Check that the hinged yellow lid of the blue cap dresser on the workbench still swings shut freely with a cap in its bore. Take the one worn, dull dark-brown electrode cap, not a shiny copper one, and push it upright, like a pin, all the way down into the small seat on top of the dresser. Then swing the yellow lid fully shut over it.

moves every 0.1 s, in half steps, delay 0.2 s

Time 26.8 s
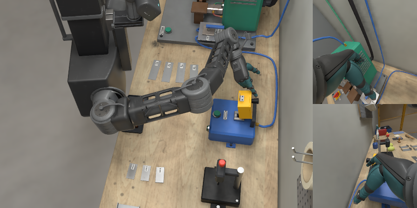C556 R580832491570570484478500402072t515488623i515606623m507543574r490540566e519781445 L564780574511599494429503430096t515512623i521394624m504394625r487393622e467745613

R440556511497502492500e500512514
R457558507i500499500e507536509
R471556505500500498500e507540505
R485544504500500498500e505534505
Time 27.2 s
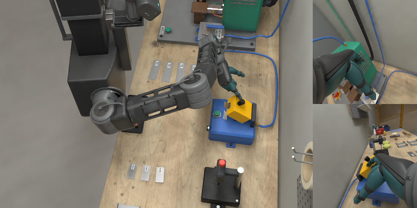C556 R568841493574565482477500403072t515488623i515606623m507543574r490540566e518779447 L564781574511599494429503430096t515512623i521394624m504394625r487393622e467745613

R490534501i500501500e504526502
R496518502e502516500
hold
hold
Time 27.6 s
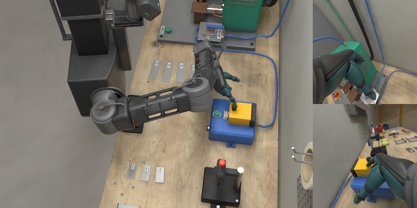C556 R565849494575564482477500403072t515488623i515606623m507543574r490540566e519787448 L564781574511599494429503430096t515512623i521394624m504394625r487393622e467745613

hold
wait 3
R492478501e496474502
R479456504e491452505
R461438507e485432508
